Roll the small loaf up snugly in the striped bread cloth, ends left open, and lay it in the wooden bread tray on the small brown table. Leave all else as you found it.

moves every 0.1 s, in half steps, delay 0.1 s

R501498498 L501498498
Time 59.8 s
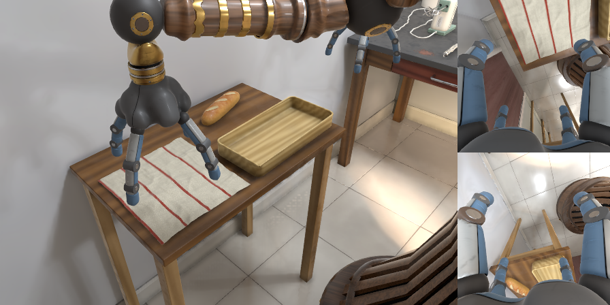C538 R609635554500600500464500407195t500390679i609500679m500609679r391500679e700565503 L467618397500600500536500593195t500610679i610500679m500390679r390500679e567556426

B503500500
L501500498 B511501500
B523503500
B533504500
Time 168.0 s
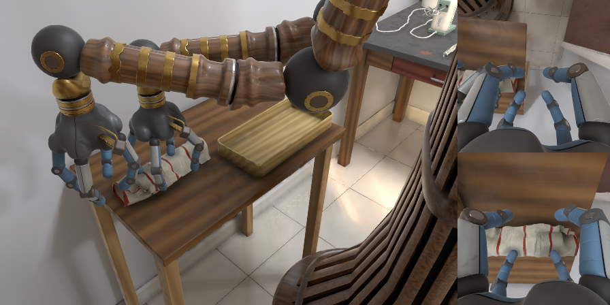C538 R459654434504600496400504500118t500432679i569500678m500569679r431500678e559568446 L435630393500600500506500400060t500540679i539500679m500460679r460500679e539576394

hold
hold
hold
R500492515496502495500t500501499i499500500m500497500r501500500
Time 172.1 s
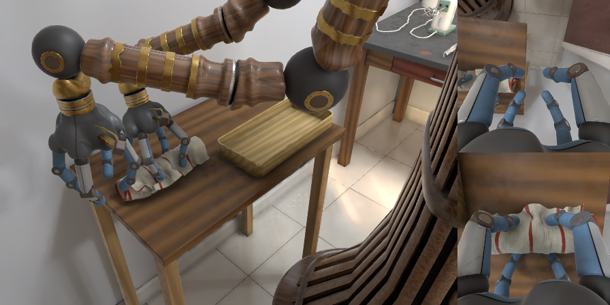C538 R454662447524594476403524500082t500449679i550495678m496551678r447505678e534554457 L435630393500600500506500400060t500540679i539500679m500460679r460500679e539576394

R506458500506500507500
R509450502511500509500e545524470
R511444503515500514500e558530470
R519440507520500517500e571538479
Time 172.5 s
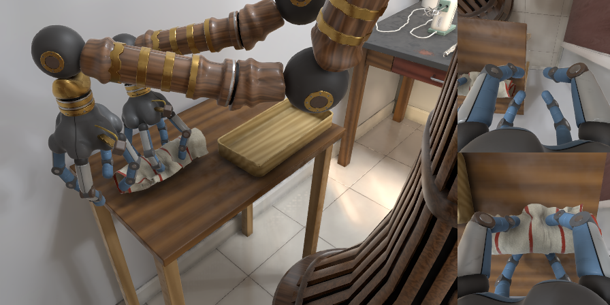C538 R455653447517597483402518501082t500449679i550495678m496551678r447505678e546562451 L435630393500600500506500400060t500540679i539500679m500460679r460500679e539576394

R529440512522500518500
R550456523520500519500
R572476533515498516500
R583490540512498511500
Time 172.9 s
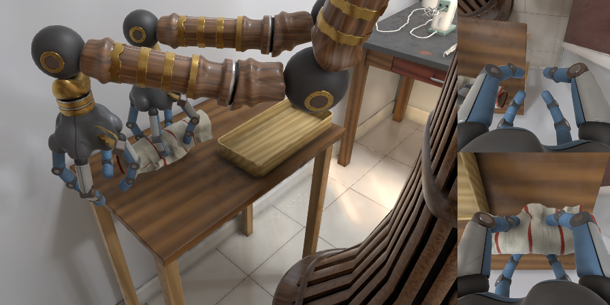C538 R462642451503600498400503503082t500449679i550495678m496551678r447505678e568573454 L435630392500600500506500400060t500540679i539500679m500460679r460500679e539576394

R586498543511500509500
R586502543511500507500
R586502543511498507500
R587500541509498510500
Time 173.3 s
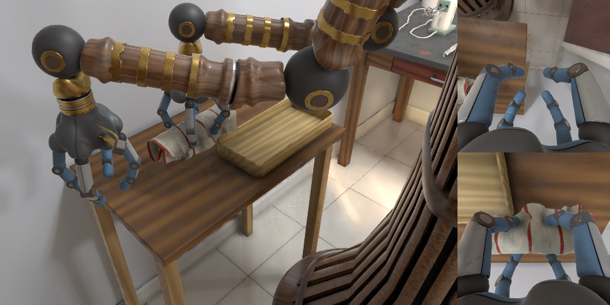C538 R483641462493599508400493501082t500449679i550495678m496551678r447505678e590581470 L435630393500600500506500400060t500540679i539500679m500460679r460500679e538576395

R587500541509500510500
R585502542511500507500
R585502542511500507500
R585500542509498510500e576482596
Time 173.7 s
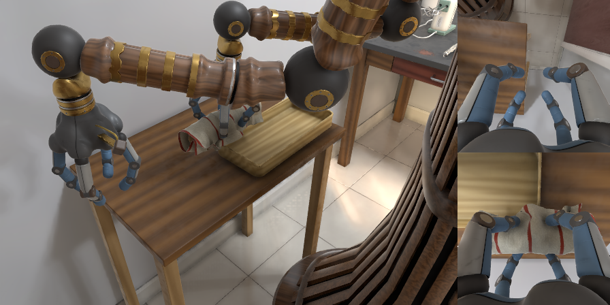C538 R499641470487598515401486500082t500449679i550495678m496551678r447505678e611581492 L436630393500600500506500400060t500540679i539500679m500460679r460500679e538576395

R585500540509498510500e574474595
R585500542511500507500e571470585
R583500540511500507500e569466578
R578500537509498508500
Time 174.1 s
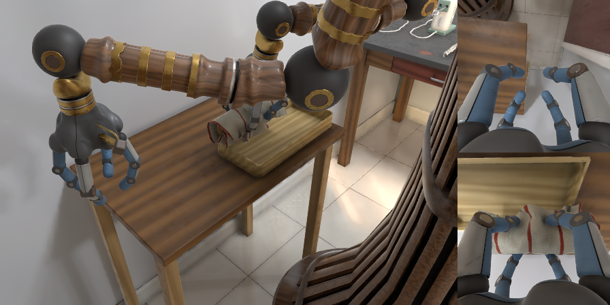C538 R520641481478595523402478498082t500449679i550495678m496551678r447505678e628574512 L436630393500600500506500400060t500540679i539500679m500460679r460500679e538576395

R572500533509500508500
R557500525506500507500
R539500518506500505500
R519500509
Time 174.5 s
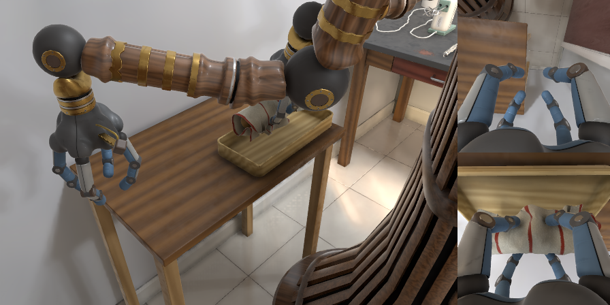C538 R531641487473592527404473496082t500449679i550495678m496551678r447505678e639567522 L436630393500600500506500400060t500540679i539500679m500460679r460500679e538575395

hold
hold
hold
R501498498
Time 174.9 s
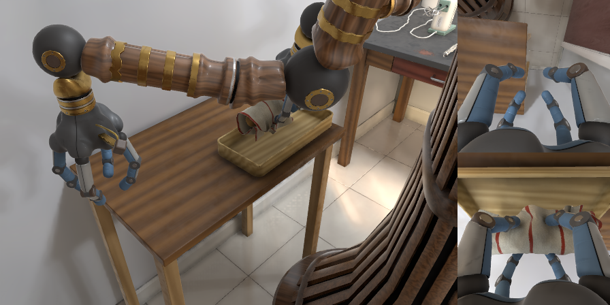C538 R533642488473592528404473496082t500449679i550495678m496551678r447505678e640567522 L436630393500600500506500400060t500540679i539500679m500460679r460500679e538575395

R501498496
R499498496
hold
hold
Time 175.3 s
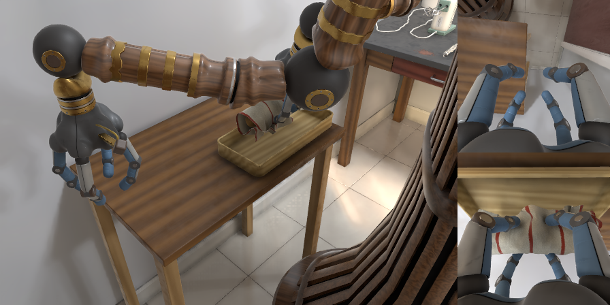C538 R532642487473592528404473496082t500449679i550495678m496551678r447505678e639567522 L436630393500600500506500400060t500540679i539500679m500460679r460500679e538575395

hold
R501498498
R503508497
R503522495e494500502
R503536495e492502500
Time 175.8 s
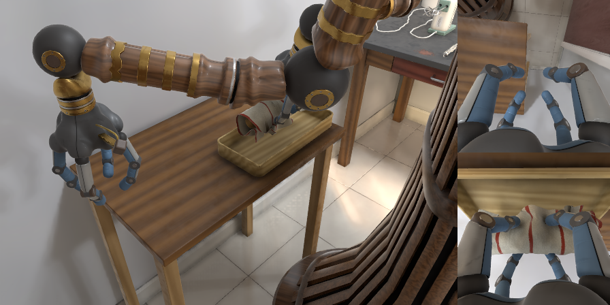C538 R532644487473592528404473496082t500449679i550495678m496551678r447505678e639567522 L436630393500600500506500400060t500540679i539500679m500460679r460500679e538575395

R505544494e495504497
R505546494e494506495
R504544493498498499500
R506536492494500495500
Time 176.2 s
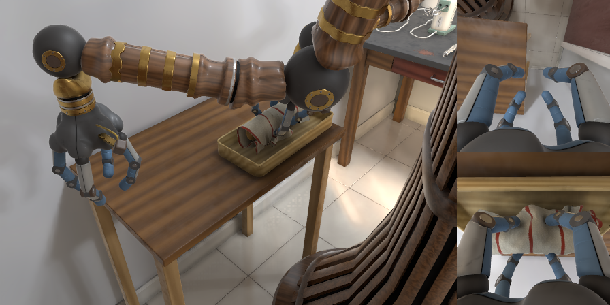C538 R533656486474593527404474496082t500449679i550495678m496551678r447505678e637568521 L436630393500600500506500400060t500540679i539500679m500460679r460500679e538576395

R507524494491500490500
R507516494485500486500
R507508494480500481500
R507504494479500479500
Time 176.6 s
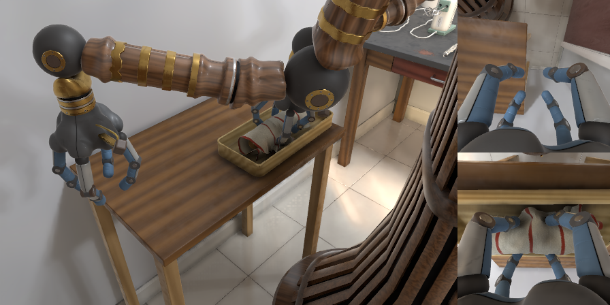C538 R534659484484597518401484498082t500449679i550495678m496551678r447505678e636569519 L436630393500600500506500400060t500540679i539500679m500460679r460500679e538576395

R507502494477500478500e481508493
R507502494477500478500
R507500494477500478500
R507502494476500476500
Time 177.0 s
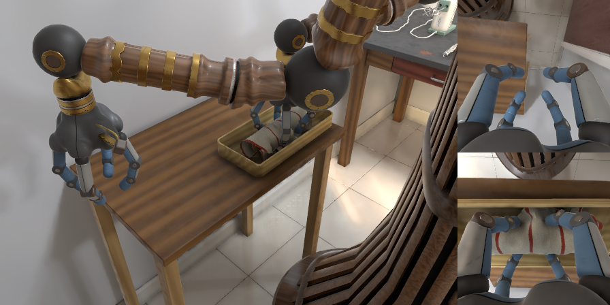C538 R536660483501600500400501500081t500450679i550495678m496550678r447505678e632571517 L436630393500600500506500400060t500540679i539500679m500460679r460500679e538576395

R507504494478500475500
R508506491479500479500
R506506492480500481500
R507506496485500484500
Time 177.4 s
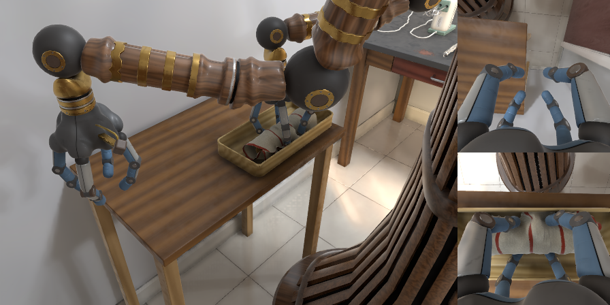C538 R538661481519596482402519498081t500450679i549495678m496550678r447506678e627575511 L436630393500600500506500400060t500540679i539500679m500460679r460500679e538576395

R507506496488500489500
R505504496494500493500
R503502497497500497500e489502499
hold
